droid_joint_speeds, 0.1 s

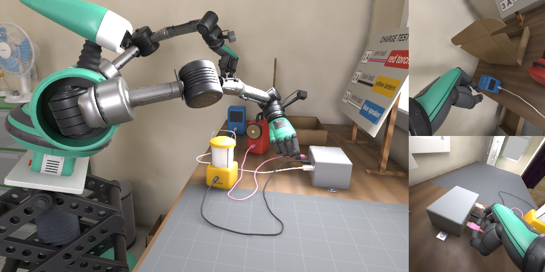R joints 123 11 -125 52 -97 103 -21, 696 -256 37, 31 -27 -91, -48 -87 9, 5, tips 19 32 107, 18 59 108, 7 46 62, -10 44 56, -22 42 51. L joints 147 20 -103 84 84 -99 74, 600 84 252, -3 20 -98, -93 -36 -4, 0, tips 15 -38 124, 17 -57 125, 6 -43 74, -10 -40 66, -22 -39 59. Torso joints 105. Base. Camera 182 -910 351, 30 91 -29, 95 -32 -1

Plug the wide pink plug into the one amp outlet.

[0.00, -0.01, 0.00, -0.02, 0.00, 0.00, -0.02, 1.00, 0.000, 0.000, 0.000, 0.000, 0.000, 0.000, 0.000, 0.000, 0.000, 0.000, 0.000, 0.000, 0.000, 0.000, 0.000, 0.00, 0.00, 0.00, 0.00, 0.00, 0.00, 0.00, 1.00, 0.000, 0.000, 0.000, 0.000, 0.000, 0.000, 0.000, 0.000, 0.000, 0.000, 0.000, 0.000, 0.000, 0.000, 0.000, 0.000, 0.000, 0.000, 0.00]
